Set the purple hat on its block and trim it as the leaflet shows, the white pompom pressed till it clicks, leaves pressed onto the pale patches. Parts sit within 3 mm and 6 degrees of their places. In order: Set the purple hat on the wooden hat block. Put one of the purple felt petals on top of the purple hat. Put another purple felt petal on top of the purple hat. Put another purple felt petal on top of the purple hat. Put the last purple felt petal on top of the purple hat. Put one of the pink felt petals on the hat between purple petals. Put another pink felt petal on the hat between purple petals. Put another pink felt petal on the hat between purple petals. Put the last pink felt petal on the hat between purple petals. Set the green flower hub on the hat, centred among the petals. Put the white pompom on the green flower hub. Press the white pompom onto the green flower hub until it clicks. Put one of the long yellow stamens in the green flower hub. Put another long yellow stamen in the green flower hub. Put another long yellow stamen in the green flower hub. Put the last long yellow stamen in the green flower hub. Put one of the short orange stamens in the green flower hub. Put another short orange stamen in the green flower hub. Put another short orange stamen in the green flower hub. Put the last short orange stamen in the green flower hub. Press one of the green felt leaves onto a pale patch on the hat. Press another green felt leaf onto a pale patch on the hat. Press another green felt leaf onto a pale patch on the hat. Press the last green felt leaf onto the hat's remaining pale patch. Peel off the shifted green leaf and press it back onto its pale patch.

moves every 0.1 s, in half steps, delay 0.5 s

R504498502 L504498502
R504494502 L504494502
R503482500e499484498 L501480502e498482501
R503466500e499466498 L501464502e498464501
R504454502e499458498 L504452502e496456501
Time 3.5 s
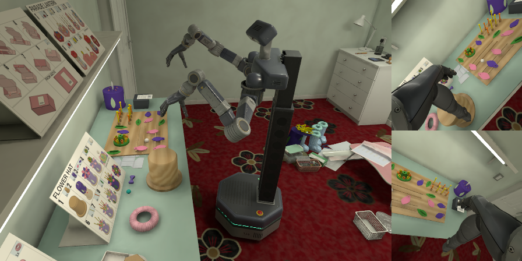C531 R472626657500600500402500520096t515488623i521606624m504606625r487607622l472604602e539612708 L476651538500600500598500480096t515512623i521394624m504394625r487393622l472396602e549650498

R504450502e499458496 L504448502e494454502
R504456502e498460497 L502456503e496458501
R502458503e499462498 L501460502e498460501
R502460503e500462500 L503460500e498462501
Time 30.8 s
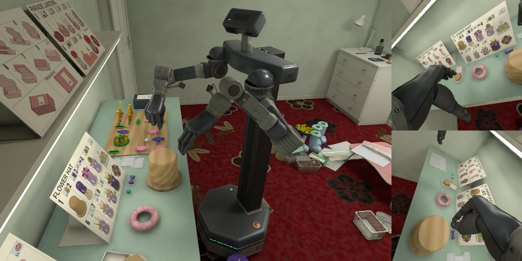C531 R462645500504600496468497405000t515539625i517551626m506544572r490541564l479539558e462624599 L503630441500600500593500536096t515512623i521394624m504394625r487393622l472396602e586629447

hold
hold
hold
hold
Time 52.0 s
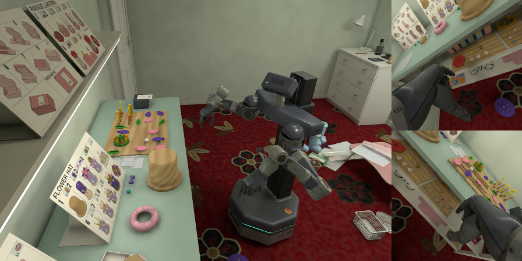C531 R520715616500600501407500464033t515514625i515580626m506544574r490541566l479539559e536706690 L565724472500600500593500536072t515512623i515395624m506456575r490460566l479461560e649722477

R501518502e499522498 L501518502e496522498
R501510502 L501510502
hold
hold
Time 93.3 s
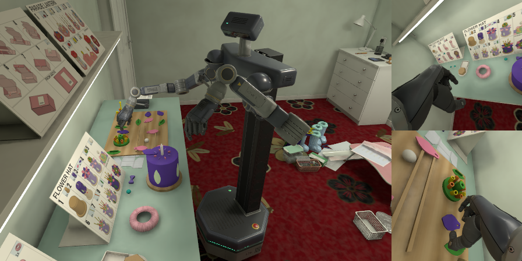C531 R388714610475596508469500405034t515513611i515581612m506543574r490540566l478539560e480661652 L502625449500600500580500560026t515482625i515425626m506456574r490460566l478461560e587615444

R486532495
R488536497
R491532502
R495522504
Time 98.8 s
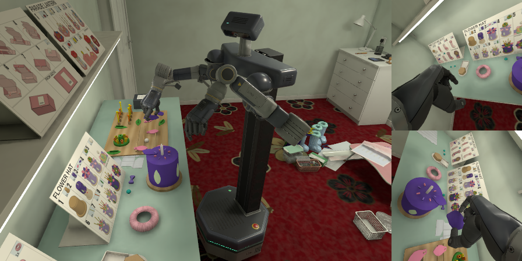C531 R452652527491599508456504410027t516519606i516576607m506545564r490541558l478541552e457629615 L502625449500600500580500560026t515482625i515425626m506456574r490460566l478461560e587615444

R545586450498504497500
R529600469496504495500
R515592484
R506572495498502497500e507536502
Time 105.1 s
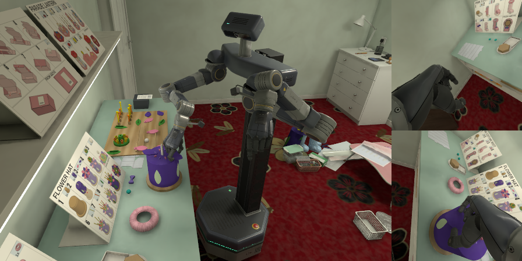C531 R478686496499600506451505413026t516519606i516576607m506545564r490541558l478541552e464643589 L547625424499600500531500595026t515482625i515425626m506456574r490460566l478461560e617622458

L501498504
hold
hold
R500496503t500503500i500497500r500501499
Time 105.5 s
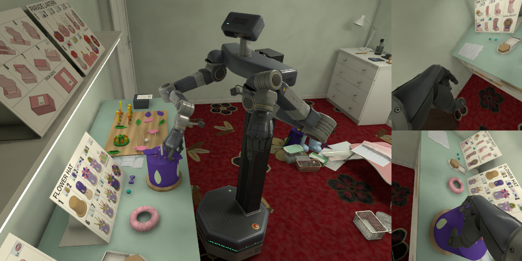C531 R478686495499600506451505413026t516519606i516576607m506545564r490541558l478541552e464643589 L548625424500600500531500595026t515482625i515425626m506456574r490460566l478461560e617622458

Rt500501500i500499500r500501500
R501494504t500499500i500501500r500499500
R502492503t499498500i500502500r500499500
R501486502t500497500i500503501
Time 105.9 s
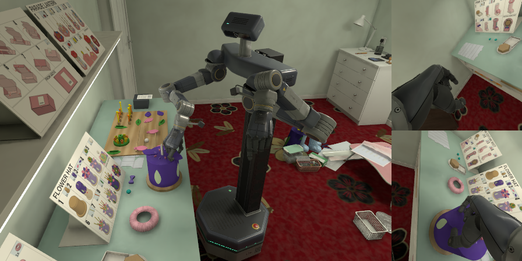C531 R478686495499600506451505413026t516519606i516576607m506545564r490541558l478541552e464643589 L547625424500600500531500595026t515482625i515425626m506456574r490460566l478461560e617622458

R501474502t499496503i499503503m500499504r500500503l501498502
R495456516t499496504i499503504m500499507r500499504l501498503e490474507 L502498503
R486440535i499502503m500499507l500499505e483466525
R469428560t500498502m500500506l500499504
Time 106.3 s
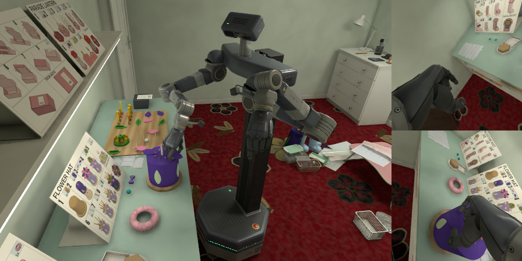C531 R478685496499600506451505413027t516518607i516576607m506545564r490541558l478541552e464643589 L547625424500600500531500595026t515482625i515425626m506456574r490460566l478461560e617622458

R455426580r500500502l500500503
R441446595l501499502e481486589
R434472603m500500501r500500502l500500502e489498603
R429494606r499500502e500514609
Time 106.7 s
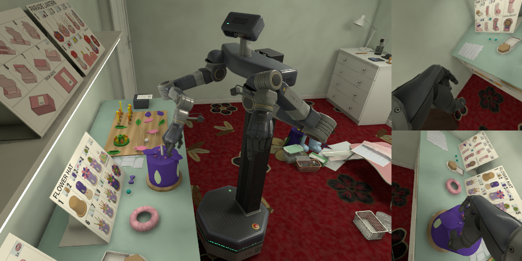C531 R476676499498600506451504413034t515513610i515581611m506543570r491540561l479539555e462638592 L548625424500600500531500595026t515482625i515425626m506456574r490460566l478461560e617622458

R429508606e512522611
R434522606r500500502e524530607
R435530605e533534600
R439536607e543534595
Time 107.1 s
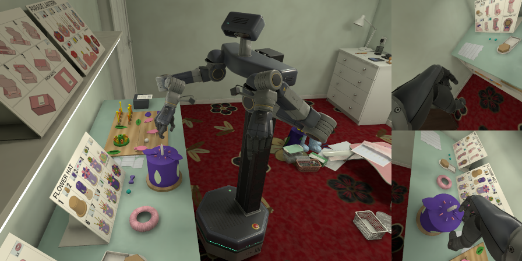C531 R464664519498600506450504413035t515513611i515581612m506543574r491540563l479539558e458635612 L547625424500600500531500595026t515482625i515425626m506456574r490460566l478461560e617622458

R442540607e550534588
R445544607e555534579
R449546609e559534571
R457548611501508502500e563532563
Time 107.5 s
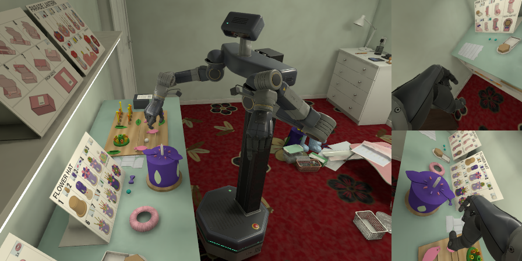C531 R450668539499600506451504413035t515513611i515581612m506543574r490540565l478539559e461640630 L547625424500600500531500595026t515482625i515425626m506456574r490460566l478461560e617622458

R463548612502516503500e566530556
R467546614505526506500e569528551
R472546615504534509500e574530543
R480544614504536509500e576528536
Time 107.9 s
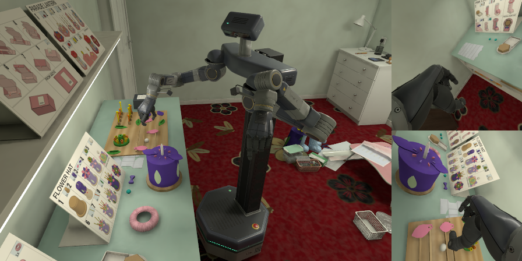C531 R435679566499600506450504413035t515513611i515581612m506543574r490540566l478539559e475650655 L548625424500600500531500595026t515482625i515425626m506456574r490460566l478461560e617622458

R484542616506536508500e576526529
R489540620508536507500e574524523
R492540620506536505500e570522518
R494538621506538505500e567520513
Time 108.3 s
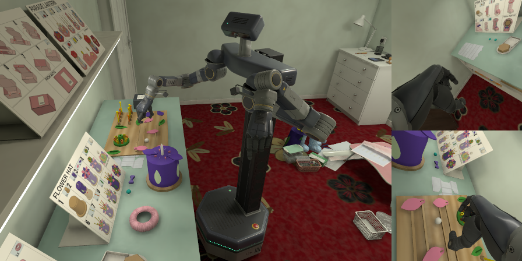C531 R428688588496600508438504422035t515513611i515581612m506543574r490540566l478539559e487655664 L547625424500600500531500595026t515482625i515425626m506456574r490460566l478461560e617622458

R496534620508538507500e562518507
R494532621509536506500e551514502
R490534622508536504500e537512500
R483536619508536504500e522510496
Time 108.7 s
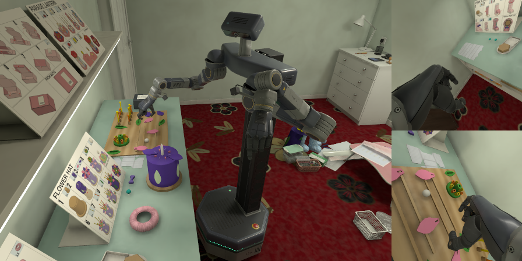C531 R424699618494599514416502446035t515513611i515581612m506543574r490540566l478539559e509663672 L547625424500600500531500595026t515482625i515425626m506456574r490460566l478461560e617622458

R480534614510536503500e506506495
R478528598508528504500e495502496
R479522573505520504500
R488510538
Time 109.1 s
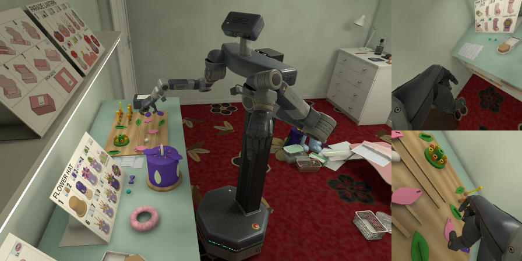C531 R422707645495598521404501472035t515513611i515581612m506543574r490540566l478539559e520666673 L548625424500600500531500595026t515482625i515425626m506456574r490460566l478461560e617622458

R497502510
hold
R502498499
hold
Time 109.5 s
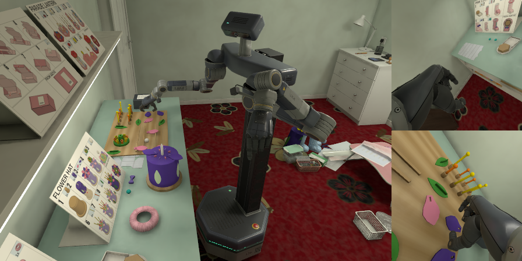C531 R417714667498596527400500494035t515513611i515581612m506543574r490540566l478539559e520667672 L547625424500600500531500595026t515482625i515425626m506456574r490460566l478461560e617622458

hold
R502498499
hold
R502500499
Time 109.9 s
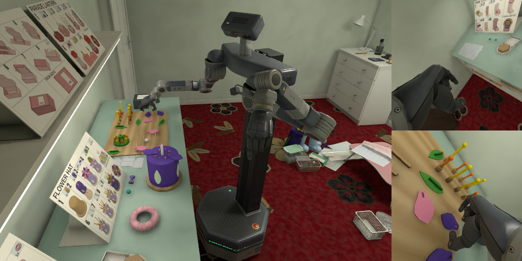C531 R417714668498596527400500494035t515513611i515581612m506543574r490540566l478539559e520667672 L547625424500600500531500595026t515482625i515425626m506456574r490460566l478461560e617622458

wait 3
R496518505500498500500
R493536510500496500500
R495540511
R500534510
R502522509
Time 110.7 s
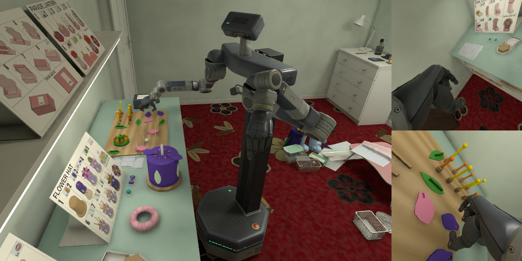C531 R416714668498596527400500494035t515513611i515581612m506543574r490540566l478539559e520667672 L547625424500600500531500595026t515482625i515425626m506456574r490460566l478461560e617622458

R502510503
R502510503i500501501
hold
Rt501504496i501496496
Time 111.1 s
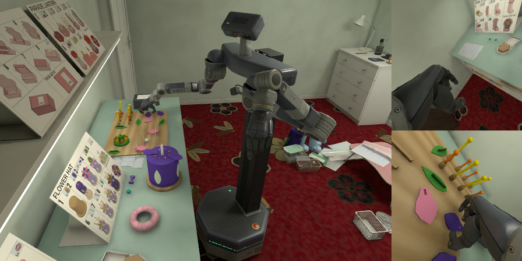C531 R415720669498596527400500493035t515513611i515581612m506543574r490540566l478539559e519668671 L547625424500600500531500595026t515482625i515425626m506456574r490460566l478461560e617622458

Rt501505496i501495496
R502508503
Rt501504499i501496500
Rt500502500i500498500
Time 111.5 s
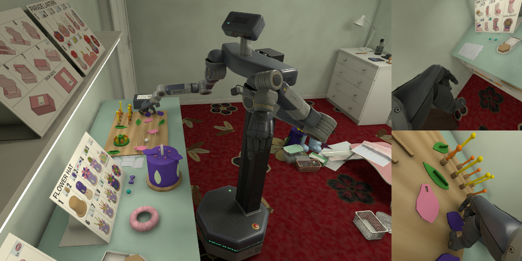C531 R415722670497596527400499493034t515513610i515581611m506543574r490540566l478539559e519669670 L548625424499600500531500595026t515482625i515425626m506456574r490460566l478461560e617622458

Rt500504499i500496499m500500498r500500498l501500498
Rm500500497r500500497
Ri501496499m500500497l501500497
Rt501503500m500500497r500500497
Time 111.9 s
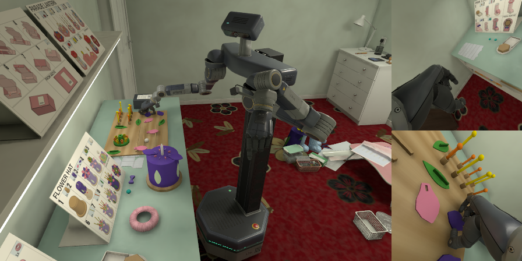C531 R415723670497596527400499493027t516518607i516577607m506543574r490540566l478539559e519669670 L547625424500600500531500595026t515482625i515425626m506456574r490460566l478461560e617622458

R503494500m500500497r500500497l500500498
R503488500m500500497l500500498
R501484502t500504499m500500497r500500497l500501498
R501484502
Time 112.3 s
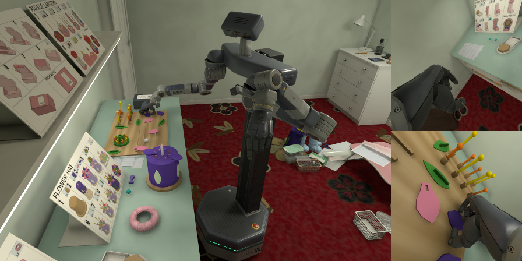C531 R415723670498596527400500493025t516519606i516576607m506543572r490540564l479539558e519669670 L547625424500600500531500595026t515482625i515425626m506456574r490460566l478461560e617622458

Rm500500497r499501498l500501498
hold
hold
Rm500501499r500502499l500501499e496478518
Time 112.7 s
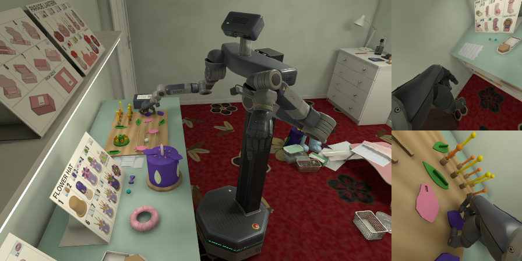C531 R415722670498596527400500493025t516519607i517575607m506543568r491540561l479539555e519669670 L547625424500600500531500595026t515482625i515425626m506456574r490460566l478461560e617622458

R500498500e490450537
Re485432543
Re480426540
Re475424533
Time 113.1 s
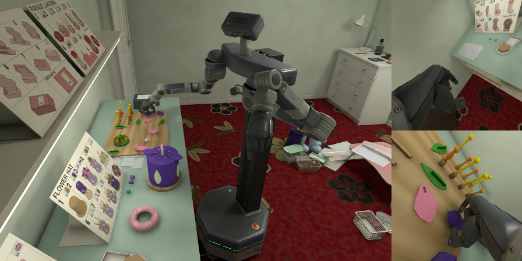C531 R415721670498596527400500493025t516519606i517575607m506543565r490541558l478540553e519669671 L547625424500600500531500595026t515482625i515425626m506456574r490460566l478461560e617622458

R503500500e470422527
Re467424519
Re464428512
Re462426506
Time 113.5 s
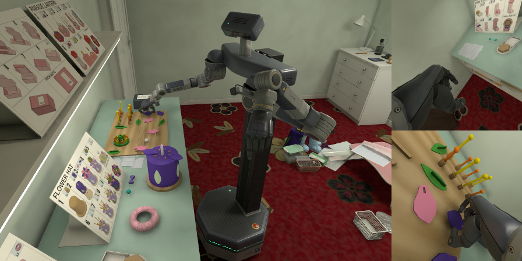C531 R415720670498596527400500493026t516519606i517575607m506544564r490542557l478541552e516655679 L547625424500600500531500595026t515482625i515425626m506456574r490460566l478461560e617622458

Re460426500
Re464440494
R503498500
hold
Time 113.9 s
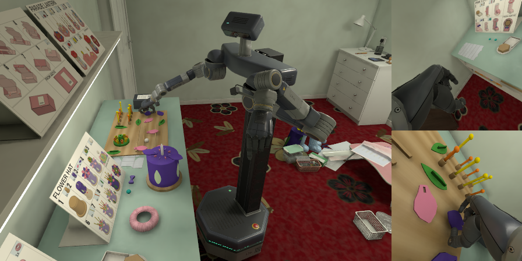C531 R415721670498596527400500493026t516519606i517575607m506544564r490542557l478541552e511642683 L547625424500600500531500595026t515482625i515425626m506456574r490460566l478461560e617622458

hold
hold
hold
R487484479500502500500
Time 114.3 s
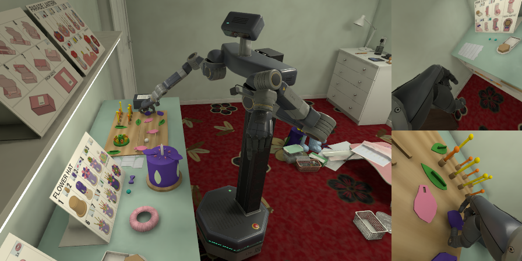C531 R415720670498596527400500493026t516519606i517575607m506544564r490542557l478541552e502626683 L547625424500600500531500595026t515482625i515425626m506456574r490460566l478461560e617622458

R476466453
R480452425499504498500e468476486
R490444405497506500500e467474485
R500440396498506501500e464478482
R507442395498506501500
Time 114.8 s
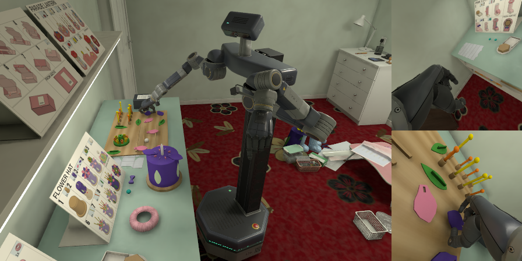C531 R415720670498596527400500493026t516519606i517575607m506544564r490542557l478541552e501626683 L547625425500600500531500595026t515482625i515425626m506456574r490460566l478461560e617622458

R509444394497506500500
R513448393497506500500e450480465
R515448392497506500500
R516448394497506500500
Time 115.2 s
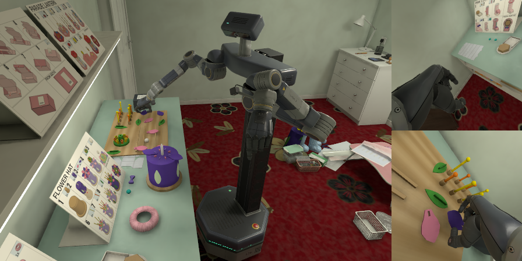C531 R411711655499597526400500496026t516519606i517575607m506544564r490542557l478541552e496623680 L547625424500600500531500595026t515482625i515425626m506456574r490460566l478461560e617622458

R519452394499506498500e443484445
R518450393499504498500e441480437
R519450391497504500500e444484430
R521452393497506500500e447488427
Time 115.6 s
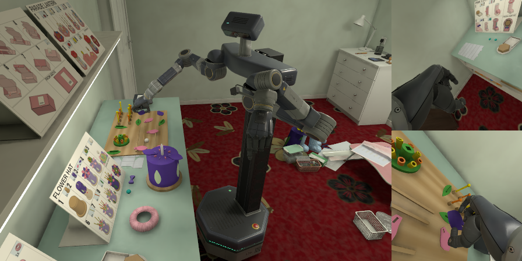C531 R413697628500597524400499501026t516519606i517575607m506544564r490542557l478541552e484618672 L547625424500600500531500595026t515482625i515425626m506456574r490460566l478461560e618622458

R523456393497506500500e448490416
R523458393497506500500e454486410
R523458393498506501500e459488404
R525458392498506501500e465492399
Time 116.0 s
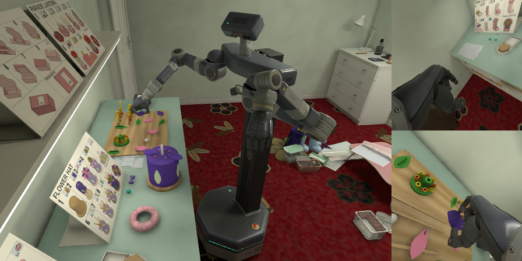C531 R417687606501597523400500505026t516519606i517575607m506544564r490542557l478541552e474615663 L547625424500600500531500595026t515482625i515425626m506456574r490460566l478461560e617622458

R527460391497506500500e474492400
R527462391497504500500e482490391
R529464391497504500500e491490390
R529466391497506500500e500492388
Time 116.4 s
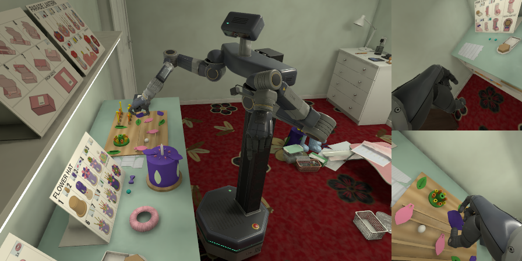C531 R422676579502598521401500510026t516519606i517575607m506544564r490542557l478541552e461612639 L547625424500600500531500595026t515482625i515425626m506456574r490460566l478461560e617622458

R531470390497506502500e509496387
R534474391497506502500t501504499e519498387
R534478391497506500500e529500387
R536482390496504501500e539502384
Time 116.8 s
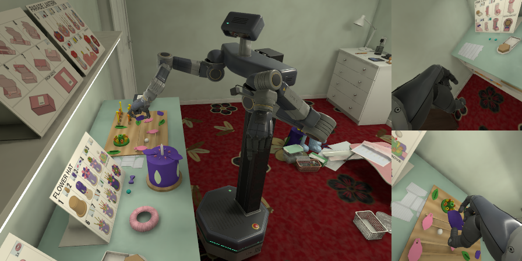C531 R428667554503598519401500514026t516519606i517575607m506544564r490542557l478541552e457609616 L547625424500600500531500595026t515482625i515425626m506456574r490460566l478461560e617622458

R539490392497504502500e552504385
R541498393497506502500e565510385
R541510400497506502500e573520394
R543522409497504502500e582526402
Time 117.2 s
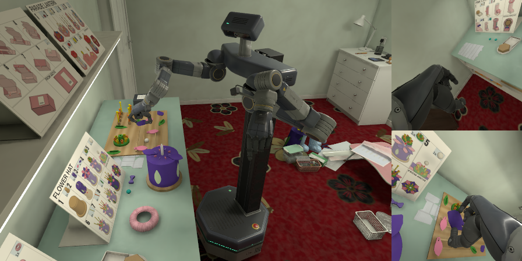C531 R434662531503598518402500519026t516519606i517575607m506544564r490542557l478541552e459608596 L548625424500600500531500595026t515482625i515425626m506456574r490460566l478461560e617622458

R540538426497504502500e584528416
R536552444497504502500
R534558455496504501500
R530562473
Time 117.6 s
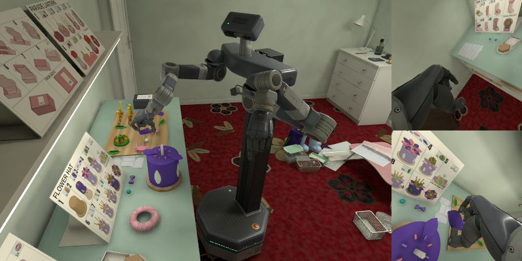C531 R443660506504599516403500523026t517519606i517575607m506544564r490542557l478541552e471609571 L548625424500600500531500595026t515482625i515425626m506456574r490460566l478461560e618622458

R525562489498502501500
R513536501
R505510504
hold
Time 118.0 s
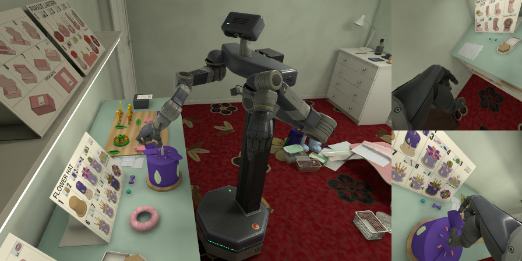C531 R453670487504599514404500527026t517519606i517575607m506544564r490542557l478541552e494618549 L548625424500600500531500595026t515482625i515425626m506456574r490460566l478461560e617622458

hold
hold
hold
R504506509503500500500
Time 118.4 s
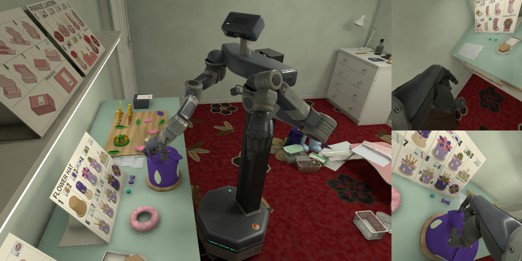C531 R457680484504599514404500528026t517519606i517575607m506544564r490542557l478541552e498623547 L548625424500600500531500595026t515482625i515425626m506456574r490460566l478461560e617622458

R507512512504500499500
R510512510
R508506507
R500504507
R493502508
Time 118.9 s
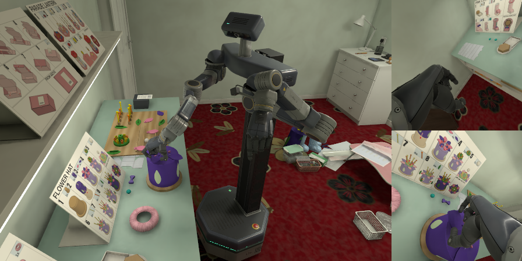C531 R457680484504599514404500528026t517519606i517575607m506544564r490542557l478541552e498623547 L548625424500600500531500595026t515482625i515425626m506456574r490460566l478461560e617622458

R498500504
R506500501
R506500501
R502502503
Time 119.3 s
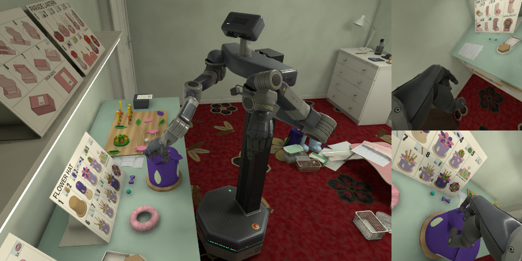C531 R458683485504599515404499528026t517519606i517575607m506544564r490542557l478541552e498625547 L548625424500600500531500595026t515482625i515425626m506456574r490460566l478461560e617622458

R501504504
R500504507
R502502506
R504502505
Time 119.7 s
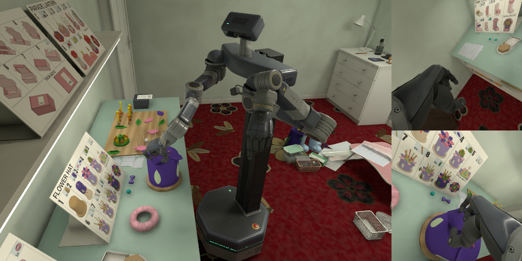C531 R457683484504599515404499528026t517519606i517575607m506544564r490542557l478541552e500625546 L547625424500600500531500595026t515482625i515425626m506456574r490460566l478461560e617622458

R505504506
R502504506
hold
hold
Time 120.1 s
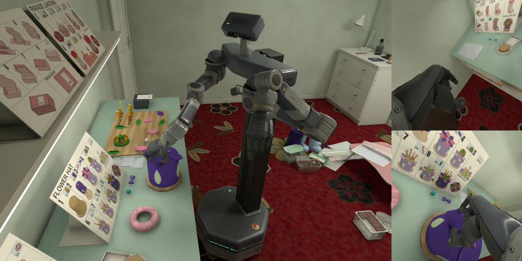C531 R457685484504599515404499528026t517519606i517575607m506544564r490542557l478541552e501626546 L547625424500600500531500595026t515482625i515425626m506456574r490460566l478461560e617622458

hold
hold
hold
hold
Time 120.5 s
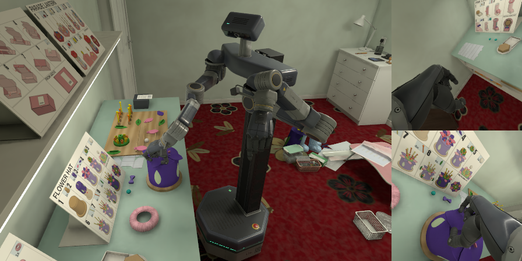C531 R457686484504599515404499528025t517519606i517575607m506544564r490542557l478541552e501626546 L548625424500600500531500595026t515482625i515425626m506456574r490460566l478461560e617622458

hold
R502490506
R502482506
R502480506
R502482506
R501488504
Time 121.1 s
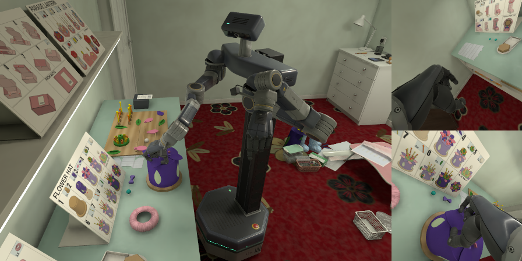C531 R457686484504599515404499528025t517519606i517575607m506544564r490542557l478541552e501626546 L548625424500600500531500595026t515482625i515425626m506456574r490460566l478461560e617622458

hold
hold
hold
R502498506
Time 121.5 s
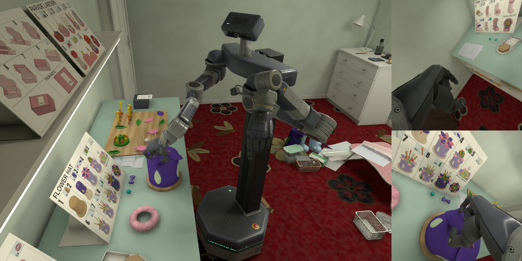C531 R457682484504599515404499528025t517519606i517575607m506544564r490542557l478541552e500625546 L547625424500600500531500595026t515482625i515425626m506456574r490460566l478461560e617622458

hold
R501496504492500503500
R502494506485498506500
R503494510480498507500
R504494509475498506500
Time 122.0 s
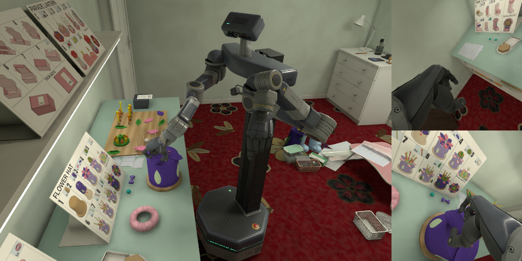C531 R457681484504599515404499528025t517519606i517575607m506544564r490542557l478541552e500624546 L548625424500600500531500595026t515482625i515425626m506456574r490460566l478461560e617622458

R505494506470498507500e443488544
R504494505476498505500
hold
R504498502
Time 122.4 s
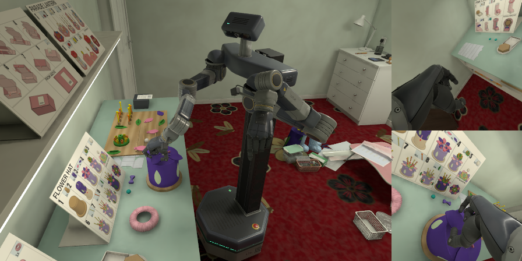C531 R457681484500600506404498527025t517519606i517575607m506544564r490542557l478541552e488623553 L547625424500600500531500595026t515482625i515425626m506456574r490460566l478461560e617622458

hold
hold
R501504504
R501514504500498500500
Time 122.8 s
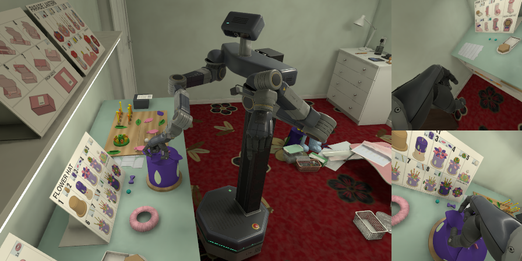C531 R457680484496599490404499526025t517520606i517575607m506544564r490542557l478541552e479621561 L548625424500600500531500595026t515482625i515425626m506456574r490460566l478461560e618622458

R502518503
R507512502500498500500
R502504503
R494502505
